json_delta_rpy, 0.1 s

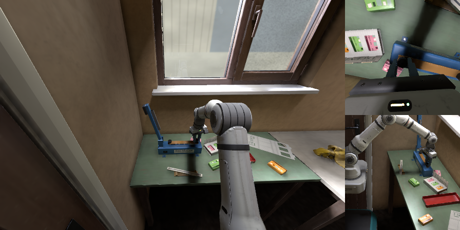R 658 84 104, 0 0 -100, -52 86 0, 27. Camera 14 163 688, 85 13 -51, 15 -99 0

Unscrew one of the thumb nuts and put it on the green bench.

{"arm": {"rotation": {"roll": 0.0, "pitch": 0.1, "yaw": 11.6}, "grip": 0.21}}
